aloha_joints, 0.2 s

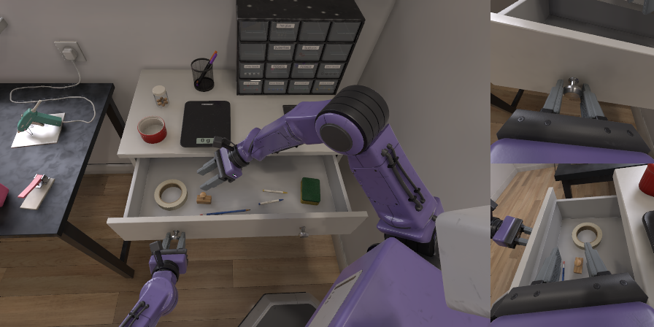R joints 137 -5 -5 105 -98 56 -153, 581 -115 152, 43 67 -60, 84 -54 0, 46. L joints 86 46 60 110 -13 24 87, 543 53 41, 61 -61 -51, -71 -71 0, 34. Torso joints 588. Camera 217 124 854, 37 -43 -82, -74 -68 3
[1.502, 0.805, 1.041, 1.927, -0.226, 0.424, 1.523, 0.36, 2.397, -0.091, -0.079, 1.840, -1.703, 0.979, -2.666, 0.49, 0.588]

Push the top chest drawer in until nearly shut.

[1.506, 0.818, 1.035, 1.940, -0.224, 0.422, 1.521, 0.25, 2.567, -0.100, -0.123, 1.904, -1.843, 1.039, -2.539, 0.49, 0.588]
